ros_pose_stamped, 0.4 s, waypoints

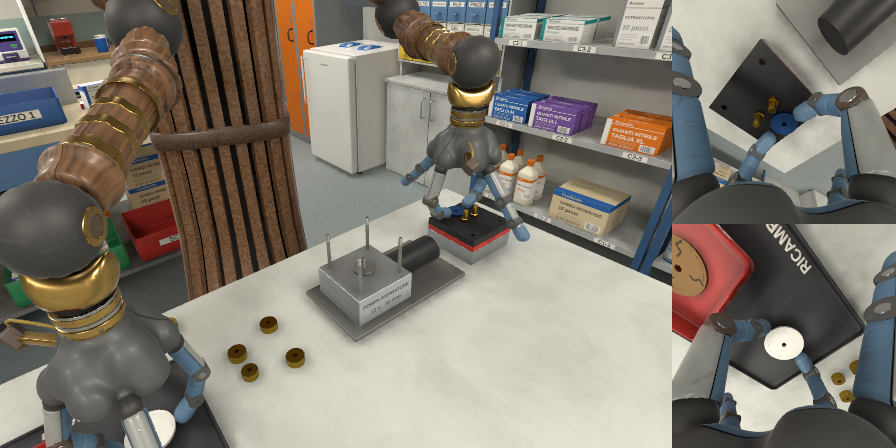R 710 -86 23, 0 0 -100, -40 92 0, 58, tips 0 -39 179, 142 0 161, 0 39 179, -145 0 159. L 396 460 57, 0 0 -100, 40 -92 0, 41, tips 0 30 163, 144 0 159, 0 -31 163, -145 0 159. Camera 1040 97 472, -84 15 -52, 21 98 -5
right_pose: {position: {x: 0.7100, y: -0.0859, z: 0.0232}, orientation: {x: -0.205, y: 0.979, z: -0.001, w: 0.000}}
right_gripper: {position: 0.0578}
right_thumb: {thumb_x: 0.0000, thumb_y: -0.0389, thumb_z: 0.1792}
right_index: {index_x: 0.1422, index_y: 0.0001, index_z: 0.1610}
right_middle: {middle_x: 0.0003, middle_y: 0.0385, middle_z: 0.1787}
right_ring: {ring_x: -0.1445, ring_y: -0.0002, ring_z: 0.1590}
left_pose: {position: {x: 0.3960, y: 0.4601, z: 0.0570}, orientation: {x: 0.979, y: 0.203, z: -0.001, w: 0.001}}
left_gripper: {position: 0.0413}
left_thumb: {thumb_x: 0.0000, thumb_y: 0.0304, thumb_z: 0.1627}
left_index: {index_x: 0.1440, index_y: 0.0002, index_z: 0.1594}
left_middle: {middle_x: 0.0002, middle_y: -0.0305, middle_z: 0.1626}
left_ring: {ring_x: -0.1446, ring_y: 0.0002, ring_z: 0.1589}

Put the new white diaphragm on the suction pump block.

right_pose: {position: {x: 0.7094, y: -0.0856, z: 0.0218}, orientation: {x: -0.205, y: 0.979, z: 0.000, w: 0.000}}
right_gripper: {position: 0.0380}
right_thumb: {thumb_x: 0.0000, thumb_y: -0.0269, thumb_z: 0.1741}
right_index: {index_x: 0.1328, index_y: 0.0001, index_z: 0.1680}
right_middle: {middle_x: 0.0003, middle_y: 0.0226, middle_z: 0.1727}
right_ring: {ring_x: -0.1336, ring_y: -0.0002, ring_z: 0.1677}
left_pose: {position: {x: 0.3962, y: 0.4601, z: 0.0570}, orientation: {x: 0.979, y: 0.203, z: -0.001, w: 0.001}}
left_gripper: {position: 0.0411}
left_thumb: {thumb_x: 0.0000, thumb_y: 0.0297, thumb_z: 0.1628}
left_index: {index_x: 0.1464, index_y: 0.0003, index_z: 0.1574}
left_middle: {middle_x: 0.0002, middle_y: -0.0306, middle_z: 0.1626}
left_ring: {ring_x: -0.1453, ring_y: 0.0002, ring_z: 0.1582}
